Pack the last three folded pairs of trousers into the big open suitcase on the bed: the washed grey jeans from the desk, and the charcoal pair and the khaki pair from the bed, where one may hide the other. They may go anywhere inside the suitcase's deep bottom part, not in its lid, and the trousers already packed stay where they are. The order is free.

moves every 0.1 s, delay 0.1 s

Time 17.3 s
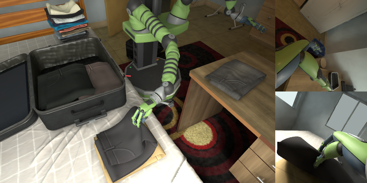C545 R501697387459582459432443454015t517510648i522540644m504540643e552650516 L719644556540511409419457459118t515527641i523390644m506390644e651542616

R490475495500501498500
R483456491501501497500e496470489
R478445488501502496500e491461485
R473434486501502495500e486456482
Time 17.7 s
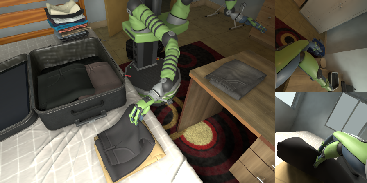C545 R496684384461583461430445454015t516510648i522540644m504540643e551641513 L719644556540511409419457460118t515527641i523390644m506390644e651542616

R471429485501502495500e480452479
R471426486501503494500e475452481
R471424488500504493500e471450482
R472423494499505492500e472448485
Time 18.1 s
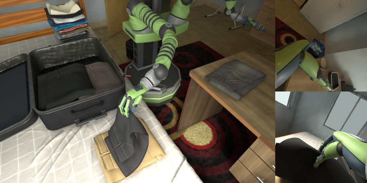C545 R486658378465586463424451456015t516510647i522540644m504540644e543624506 L719644556540511409419457459118t515527641i523390644m506390644e651542616

R475422501498507491500e473445489
R477421508497509489500
R480421515495511488500
R482424521494513487500
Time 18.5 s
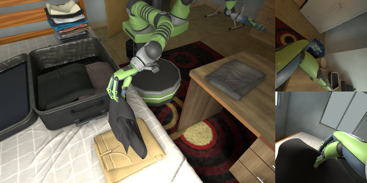C545 R477629380473589464415460467015t515510647i522539644m504540644e534605503 L719644556540511409419457459118t515527641i523390644m506390644e651542616

R484429526493515486500
R483437530493516486500
R481445532493517487500
R479456534494518488500
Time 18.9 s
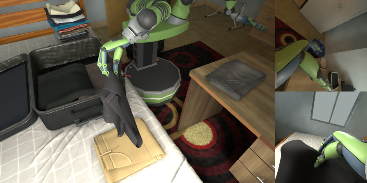C545 R472605389480590460404473487014t515510647i522539644m504541644e530590506 L719644556540511409419457460118t515527641i523390644m506390644e651542616

R475465536494519489500
R472473537494519490500
R471480538495519490500
R470487538495519491500
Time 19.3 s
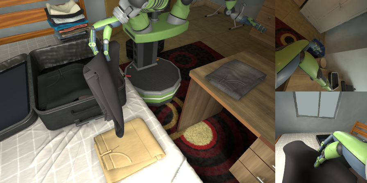C545 R461594404483589458402488515014t514511647i522539644m504541644e529582509 L719644556540511409419457459118t515527641i523390644m506390644e651542616

R468493539495520491500
R467497539495520492500
R466498540496521492500
R466499540496521492500
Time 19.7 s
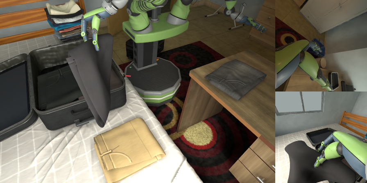C545 R450593416481588457407498537014t514511647i522539644m504541644e529578510 L719644556540511409419457459118t515527641i523390644m506390644e651543616

R466500540496521492500
R466500540495520492500
R466499540495520492500e488495498
R466499540495520492500e485495497
